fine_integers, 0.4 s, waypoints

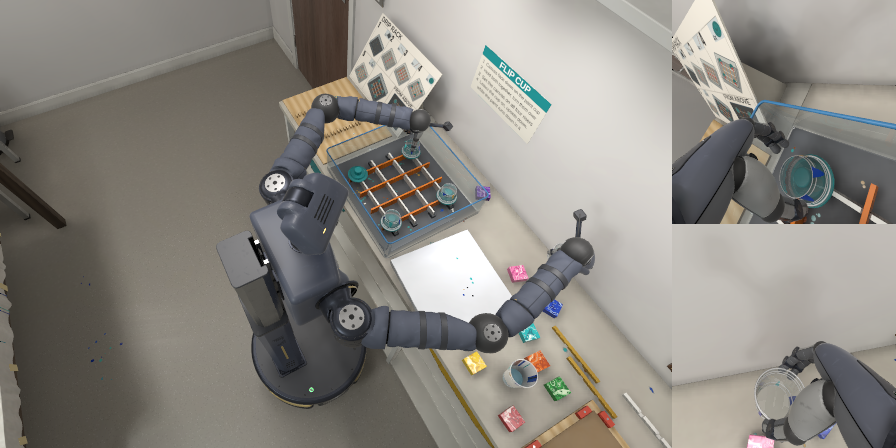R 755 -313 165, 8 42 -91, 82 -55 -18, 58, tips 15 10 125, 24 84 126, 6 83 125, -10 41 58, -22 41 52. L 647 330 95, -5 -1 -100, -58 -82 3, 69, tips 15 -4 125, 24 -87 126, 7 -87 125, -10 -39 62, -21 -39 56. Base. Camera -96 -465 1274, 23 44 -87, 89 -46 0
75525,-31349,16497,-24683,-12598,-3757,5841,1544,1033,12466,2389,8415,12567,621,8332,12522,-966,4098,5835,-2166,4081,5209,64732,32965,9518,29719,-9471,-677,6864,1463,-374,12483,2379,-8743,12575,678,-8735,12546,-970,-3901,6221,-2113,-3877,5623,0,0,0

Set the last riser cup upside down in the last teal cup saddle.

71107,-25950,20786,-22433,-8925,-3972,4371,1587,1725,12442,2387,8154,12567,619,8023,12453,-969,4164,5766,-2140,4084,5191,64040,30115,15945,27870,-9842,1241,6697,1451,-578,12484,2376,-8773,12573,674,-8768,12547,-968,-3931,6544,-2113,-3877,5923,5,0,-2
